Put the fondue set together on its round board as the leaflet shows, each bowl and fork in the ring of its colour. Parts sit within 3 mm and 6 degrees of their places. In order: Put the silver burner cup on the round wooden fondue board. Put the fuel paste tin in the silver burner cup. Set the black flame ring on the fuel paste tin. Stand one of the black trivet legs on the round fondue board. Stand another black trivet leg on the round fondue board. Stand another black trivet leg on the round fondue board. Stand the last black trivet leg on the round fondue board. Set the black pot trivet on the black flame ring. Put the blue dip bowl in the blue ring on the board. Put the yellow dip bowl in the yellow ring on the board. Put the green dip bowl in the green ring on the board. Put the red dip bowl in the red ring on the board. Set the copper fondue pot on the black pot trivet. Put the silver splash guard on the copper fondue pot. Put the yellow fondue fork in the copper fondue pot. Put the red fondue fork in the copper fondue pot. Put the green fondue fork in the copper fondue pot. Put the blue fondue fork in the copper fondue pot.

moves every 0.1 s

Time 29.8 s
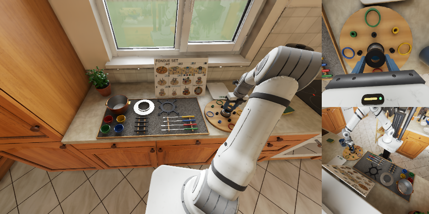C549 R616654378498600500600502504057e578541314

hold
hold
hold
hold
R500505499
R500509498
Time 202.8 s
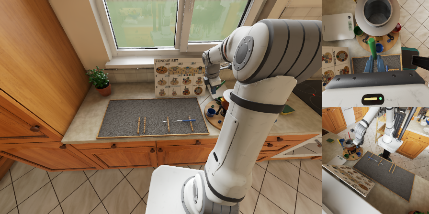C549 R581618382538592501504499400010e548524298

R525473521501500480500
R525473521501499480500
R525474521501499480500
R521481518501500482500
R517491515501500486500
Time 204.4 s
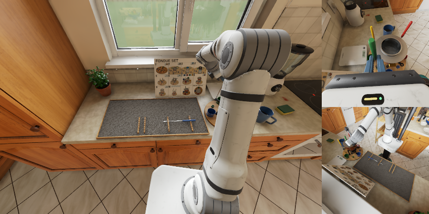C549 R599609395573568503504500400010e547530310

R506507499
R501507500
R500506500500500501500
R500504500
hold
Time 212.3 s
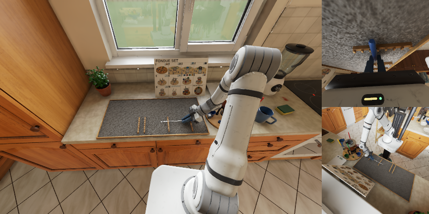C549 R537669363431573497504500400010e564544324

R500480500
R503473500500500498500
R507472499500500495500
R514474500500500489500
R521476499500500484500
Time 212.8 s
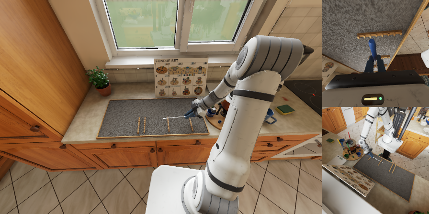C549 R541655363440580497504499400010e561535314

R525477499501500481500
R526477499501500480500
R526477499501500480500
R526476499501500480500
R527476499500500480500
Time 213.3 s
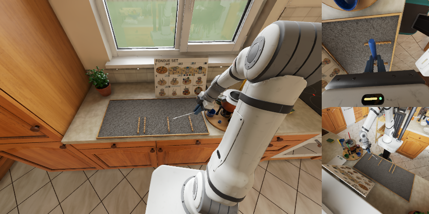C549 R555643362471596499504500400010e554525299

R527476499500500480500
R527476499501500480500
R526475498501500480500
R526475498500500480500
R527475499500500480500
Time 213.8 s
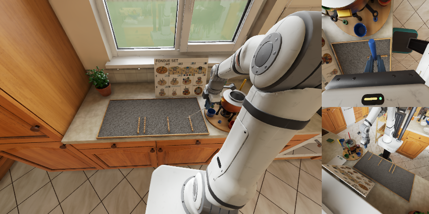C549 R569631361507600500504499400010e549520288

R527475499501500480500
R527474498501500480500
R526473498500500480500
R526473499500500479500
R526473499501500479500
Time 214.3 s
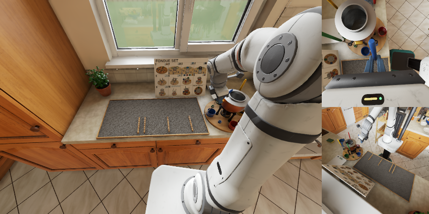C549 R583617361542591501504499400010e546518281

R526473498501500480500
R526473498500500480500
R525474498500501480500
R522481499501500482500
R518490499501500486500
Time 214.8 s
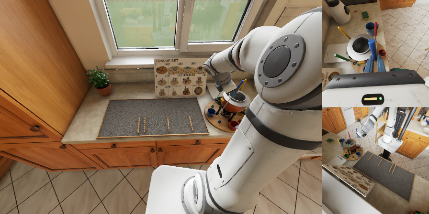C549 R596605360570572502504500400010e545517278

R511503499500500492500
R504511500
R500509500500500499500
hold
hold
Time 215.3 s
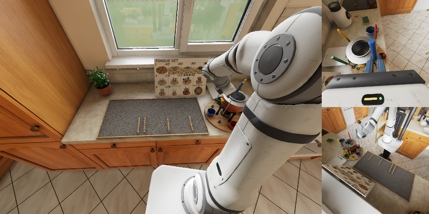C549 R598608360573568502503500400010e545518281

hold
hold
R506502500
R511505500
R511507500
R506508500
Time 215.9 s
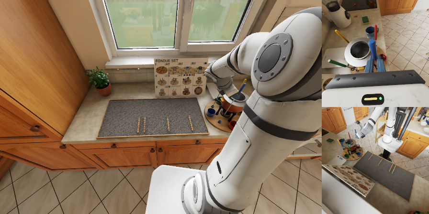C549 R601610360573568502503500400010e546518282

R502507499
R500506500
R500503500
hold
hold
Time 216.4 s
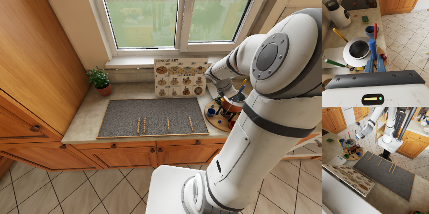C549 R602612360573568502503500400010e546519283

R500511499
R500522500
R500530500499500501500
R500530500
R500526499
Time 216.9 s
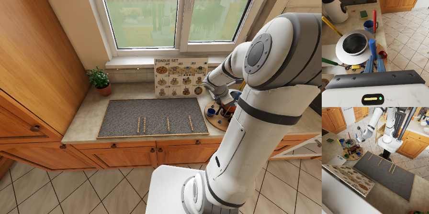C549 R602624359572569502503499400010e548521290

R500519499
R500513500
R500511500
R500509500
R500508500
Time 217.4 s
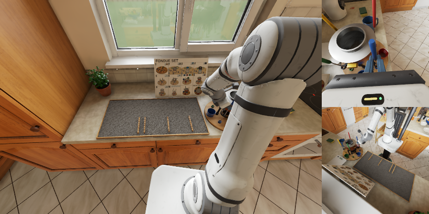C549 R602631359573569502503499400010e549523295

hold
hold
hold
R500501499500500500507
hold
hold
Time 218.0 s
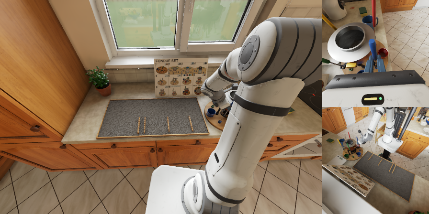C549 R602631359573569502503499400015e549523296

hold
hold
hold
R497496500
R492491500
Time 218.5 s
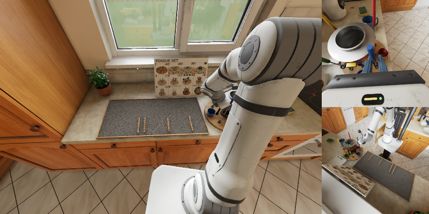C549 R601631359573569502503499400017e548523296

R486487500
R484485500
R486487500
R490490499
R495494499
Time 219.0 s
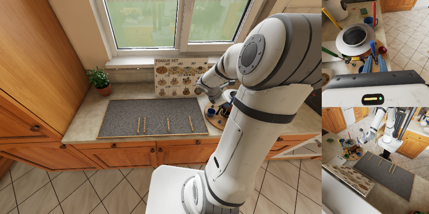C549 R594624359573569502503499400017e546521291

R498498500
hold
hold
hold
R493492499500500500540
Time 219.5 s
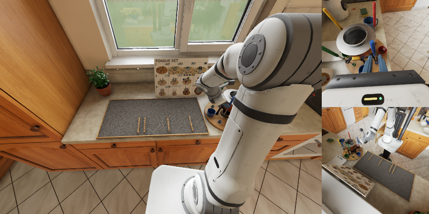C549 R594624359573569502503499400017e545521290

R485483499500500500540
R477474499500500500540
R472469499500500500540
R473470500500500500540
R477475499500500500540
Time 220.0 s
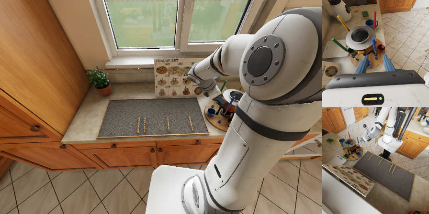C549 R582610359573569502504499400049e542518282

R484482500500500500535
R490489500
R495495500
hold
hold
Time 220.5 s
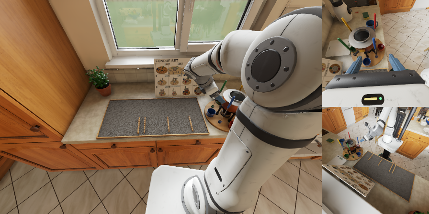C549 R578606359573569502504499400079e541518279

hold
hold
hold
hold
hold
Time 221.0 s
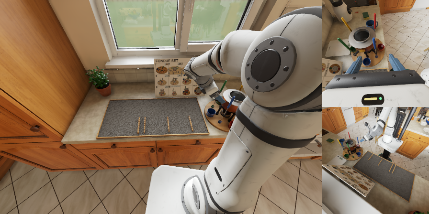C549 R578606359573569502504499400079e541518279

hold
hold
hold
hold
hold
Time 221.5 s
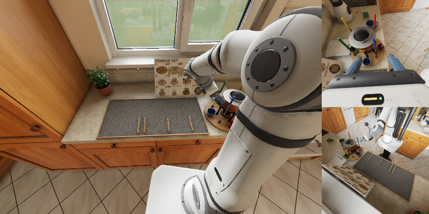C549 R578606359573569502504499400079e541518279

done
